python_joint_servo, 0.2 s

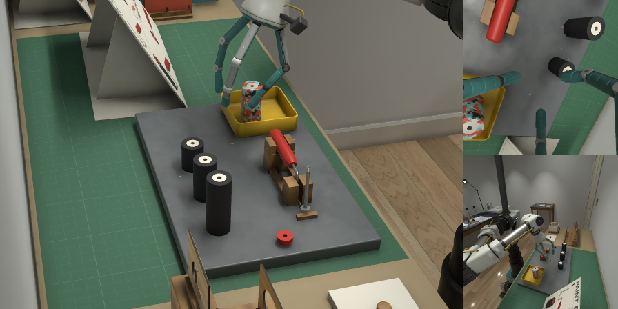R joints 97 68 -71 128 -93 90 -113, 470 -208 144, 36 10 -93, 93 -15 35, 61, tips 0 -37 199, 32 18 199, -32 19 199. Torso joints 270. Camera 825 937 831, -25 -79 -56, -96 28 2
arm.servo_j([1.691, 1.190, -1.230, 2.226, -1.627, 1.574, -1.979])
arm.gripper.move(0.061)
arm.move_thumb(0.000, -0.037, 0.199)
arm.move_index(0.032, 0.018, 0.199)
arm.move_middle(-0.032, 0.019, 0.199)
torso.move(0.270)

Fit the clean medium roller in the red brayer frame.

arm.servo_j([1.698, 0.962, -1.260, 2.119, -1.716, 1.597, -1.790])
arm.move_thumb(0.000, -0.036, 0.200)
